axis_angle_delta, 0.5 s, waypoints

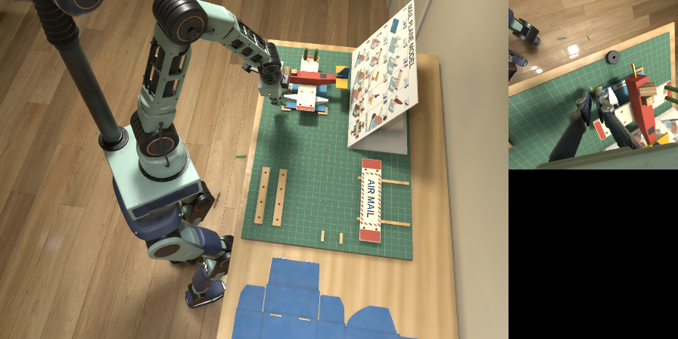R 445 89 956, 24 19 -95, 60 75 30, 11. Base. Camera -35 -756 2176, 21 45 -87, 90 -44 -1

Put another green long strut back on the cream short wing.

position: 3.8 -2.6 4.6; rotation: 0.75 0.57 -0.32 39.0; gripper: 0.7
base: 0.0 0.0 0.0
